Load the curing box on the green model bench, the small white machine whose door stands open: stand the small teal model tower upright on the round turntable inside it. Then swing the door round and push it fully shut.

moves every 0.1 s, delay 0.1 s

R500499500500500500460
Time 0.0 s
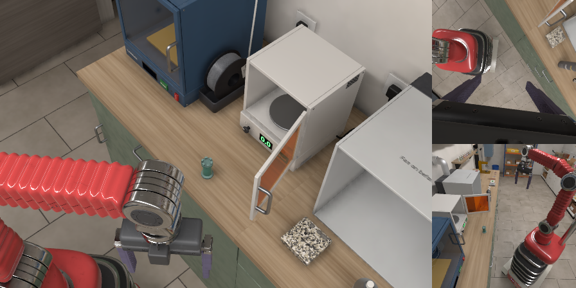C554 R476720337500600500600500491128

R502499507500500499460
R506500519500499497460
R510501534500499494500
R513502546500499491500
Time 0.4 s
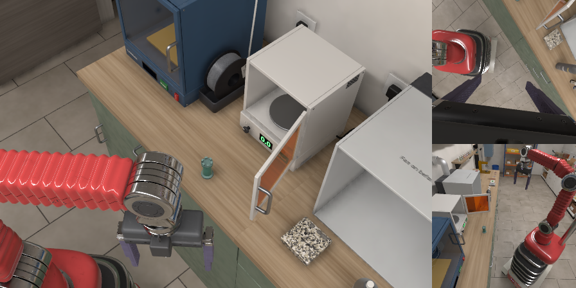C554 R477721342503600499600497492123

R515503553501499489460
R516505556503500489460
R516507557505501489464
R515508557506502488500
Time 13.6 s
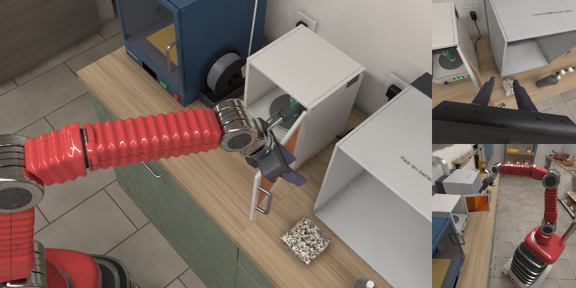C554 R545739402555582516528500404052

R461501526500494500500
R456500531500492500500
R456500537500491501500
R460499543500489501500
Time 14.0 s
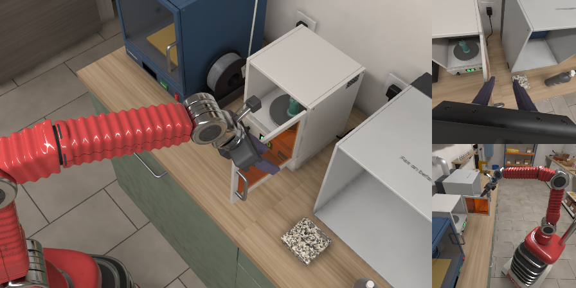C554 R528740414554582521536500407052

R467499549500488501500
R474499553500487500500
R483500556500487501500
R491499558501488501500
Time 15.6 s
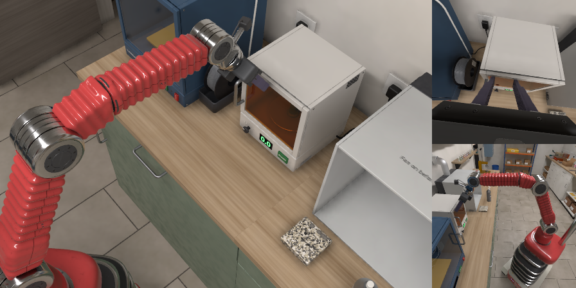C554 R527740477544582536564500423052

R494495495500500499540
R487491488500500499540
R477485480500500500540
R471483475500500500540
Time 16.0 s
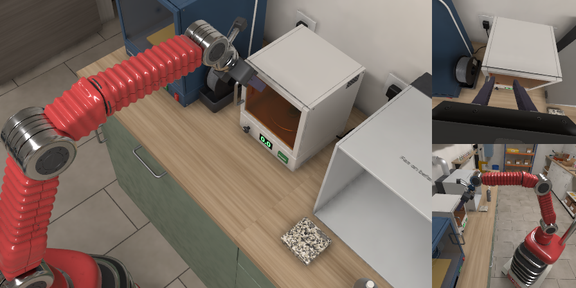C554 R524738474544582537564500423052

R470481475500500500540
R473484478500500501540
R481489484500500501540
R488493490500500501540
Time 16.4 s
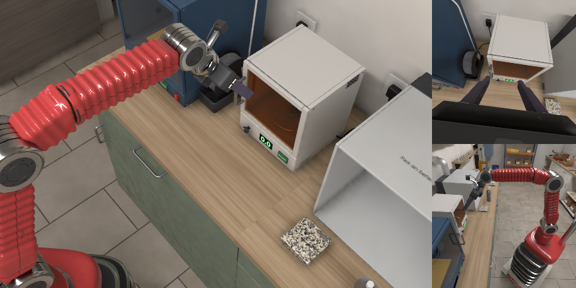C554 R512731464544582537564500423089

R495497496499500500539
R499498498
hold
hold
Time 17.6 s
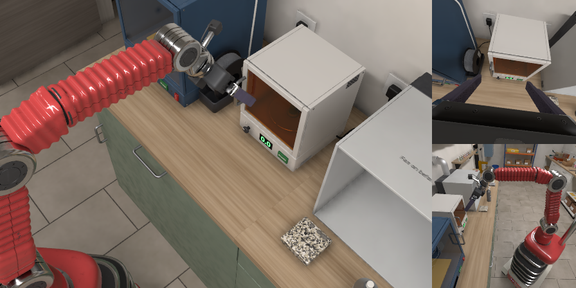C554 R510730463544582536564500423128

hold
hold
hold
hold
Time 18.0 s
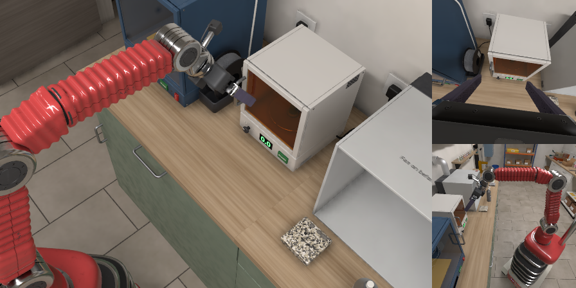C554 R510730463544582536564500423128

hold
hold
hold
hold
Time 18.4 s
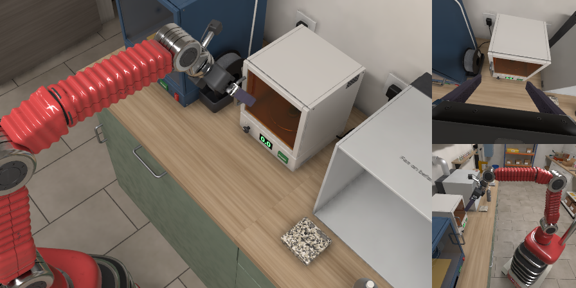C554 R510730463544582536564500423128

done
